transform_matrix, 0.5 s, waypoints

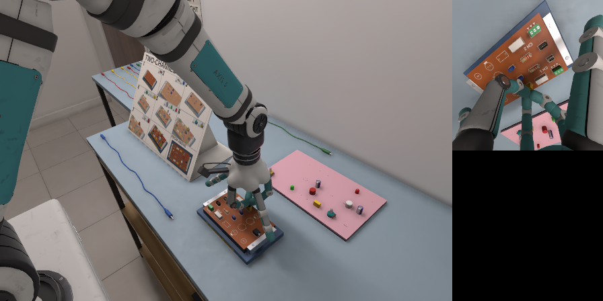R 519 53 852, 0 0 -100, 100 -1 0, 1, tips 0 -7 133, 113 -37 129, 7 7 134, -6 6 134, -113 -37 129. Base. Camera 195 -317 1403, 47 64 -61, 77 -63 -7
matrix: 0.006 1.000 -0.003 0.519 1.000 -0.006 0.002 0.053 0.002 -0.003 -1.000 0.852; gripper: 0.001; thumb: 0.000 -0.007 0.133; index: 0.113 -0.037 0.129; middle: 0.007 0.007 0.134; ring: -0.006 0.006 0.134; little: -0.113 -0.037 0.129
base: 0.000 0.000 0.000

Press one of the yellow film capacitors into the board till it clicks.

matrix: 0.006 1.000 -0.003 0.518 1.000 -0.006 0.002 0.053 0.002 -0.003 -1.000 0.846; gripper: 0.000; thumb: 0.000 -0.004 0.133; index: 0.107 -0.035 0.133; middle: 0.003 0.004 0.132; ring: -0.002 0.003 0.132; little: -0.109 -0.036 0.132
